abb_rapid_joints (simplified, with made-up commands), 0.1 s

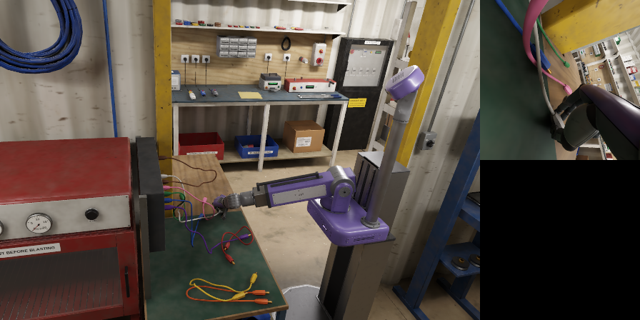R joints 15 74 39 -56 -61 49, 552 -286 16, -31 -41 -86, 64 -76 13, 15, tips 14 32 121, 23 62 122, 5 62 122, -8 28 67, -16 30 58. Torso joints 703. Base. Camera 988 1286 1157, -28 -85 -45, -96 28 8
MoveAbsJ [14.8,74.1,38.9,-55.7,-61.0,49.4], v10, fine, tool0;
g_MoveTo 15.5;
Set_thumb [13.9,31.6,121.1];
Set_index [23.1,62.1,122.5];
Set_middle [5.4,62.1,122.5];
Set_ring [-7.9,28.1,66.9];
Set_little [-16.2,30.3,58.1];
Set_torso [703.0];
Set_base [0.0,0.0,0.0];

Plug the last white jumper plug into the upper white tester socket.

MoveAbsJ [14.7,75.7,35.1,-54.8,-61.9,47.7], v200, fine, tool0;
g_MoveTo 0.5;
Set_thumb [16.1,50.7,114.0];
Set_index [21.6,51.8,119.6];
Set_middle [5.2,51.9,117.9];
Set_ring [-8.0,28.1,64.6];
Set_little [-16.6,30.7,57.8];
